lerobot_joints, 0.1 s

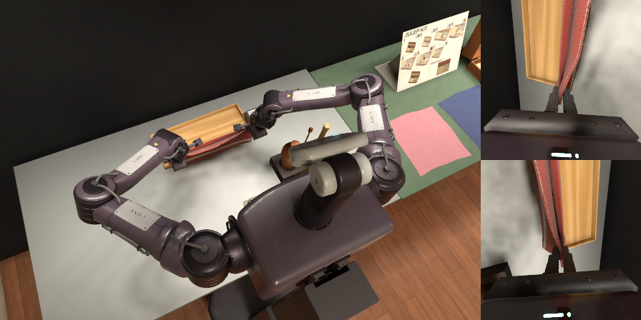R joints 86 36 -112 94 -50 -26 52, 569 -150 131, 43 1 -90, 90 2 43, 8. L joints 83 40 -109 96 -51 -28 52, 562 173 130, 43 1 -90, -90 -3 -43, 8. Torso joints 901. Base. Camera -71 264 1260, 41 -25 -88, -42 -90 6
{"right_j1.pos": 85.7, "right_j2.pos": 35.9, "right_j3.pos": -112.4, "right_j4.pos": 93.8, "right_j5.pos": -49.8, "right_j6.pos": -25.9, "right_j7.pos": 52.0, "right_grip.pos": 7, "left_j1.pos": 83.3, "left_j2.pos": 40.1, "left_j3.pos": -109.4, "left_j4.pos": 95.6, "left_j5.pos": -51.1, "left_j6.pos": -28.1, "left_j7.pos": 51.6, "left_grip.pos": 7, "t1.pos": 900.6, "forward.pos": 0.0, "left.pos": 0.0, "turn_left.pos": 0.0}

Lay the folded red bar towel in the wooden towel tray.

{"right_j1.pos": 85.3, "right_j2.pos": 31.7, "right_j3.pos": -113.3, "right_j4.pos": 83.6, "right_j5.pos": -46.6, "right_j6.pos": -21.1, "right_j7.pos": 47.2, "right_grip.pos": 4, "left_j1.pos": 82.8, "left_j2.pos": 35.1, "left_j3.pos": -109.7, "left_j4.pos": 85.7, "left_j5.pos": -48.8, "left_j6.pos": -24.2, "left_j7.pos": 48.4, "left_grip.pos": 6, "t1.pos": 900.5, "forward.pos": -0.1, "left.pos": 0.2, "turn_left.pos": 0.0}
